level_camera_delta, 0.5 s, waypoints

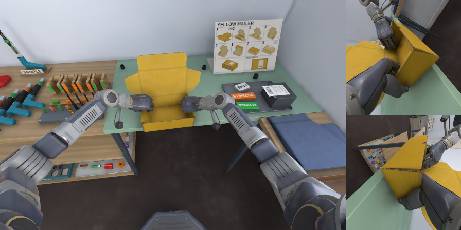R 77 617 547, -8 72 69, -99 3 -14, 3, tips 14 33 124, 19 52 125, 4 52 124, -13 52 122, -28 51 109. L -143 605 517, -5 88 48, -99 3 -15, 20, tips 14 -30 123, 21 -66 124, 4 -63 125, -12 -61 122, -28 -89 109. Base. Camera 1400, 0 78 62, 100 0 0

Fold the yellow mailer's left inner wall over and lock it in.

R499512499503498502497t505536483i501482492m501492496r501496498l502498499 L497506500499500495483t505478493i500509498m501508497r500504498l500504500 B500500500
